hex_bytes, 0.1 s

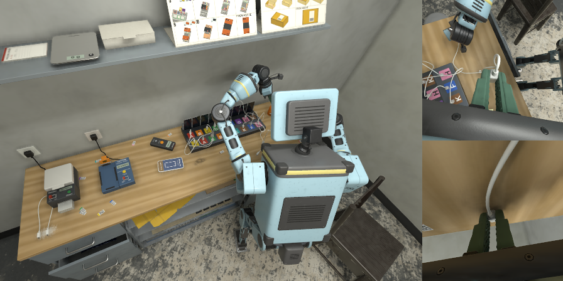R 699 1215 1097, 52 79 33, -53 -1 85, 10. L 413 803 944, 54 84 -11, -19 -1 -98, 10. Base. Camera 2036, 5 78 62, 100 -6 0

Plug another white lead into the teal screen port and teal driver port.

800800800800800800FFF79C7F381B8097F27F5FFF800800800
